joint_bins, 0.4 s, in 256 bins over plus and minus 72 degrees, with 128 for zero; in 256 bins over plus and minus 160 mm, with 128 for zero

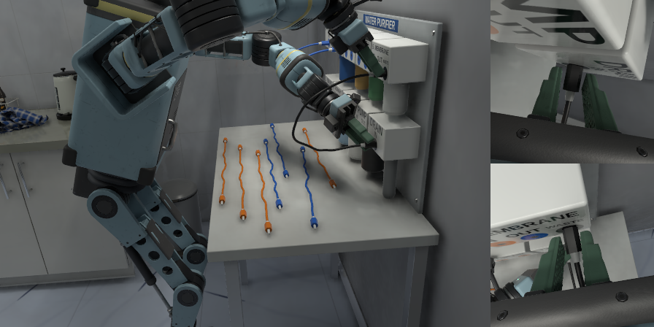R joints 141 52 -108 105 -98 69 -125, 587 -276 349, 58 2 -81, 1 -100 -2, 19. L joints 105 -5 -106 68 -138 22 -54, 589 -227 160, 50 -71 -50, 0 -58 82, 24. Torso joints 454. Base. Camera 301 -1187 529, -2 92 -39, 100 -1 -7

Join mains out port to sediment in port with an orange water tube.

129 128 128 129 128 128 128 58 128 129 129 130 127 129 129 70 128 127 128 128
